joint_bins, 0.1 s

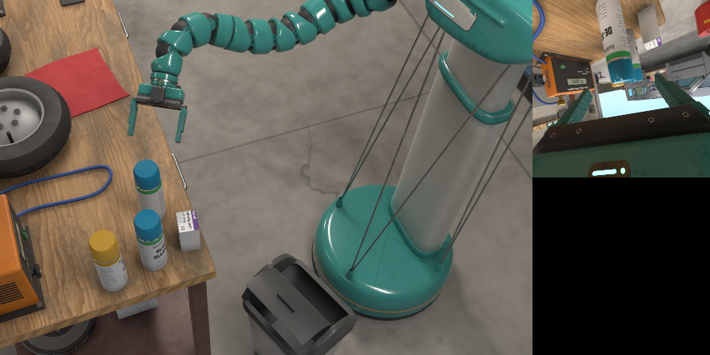R joints 42 20 -25 12 27 -29 -57, 825 -53 1104, 43 75 -50, -86 50 0, 110. Torso joints 750. Camera 1001 1007 2428, -24 -52 -82, -93 36 4

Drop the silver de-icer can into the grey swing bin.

126 130 128 125 131 132 127 255 128
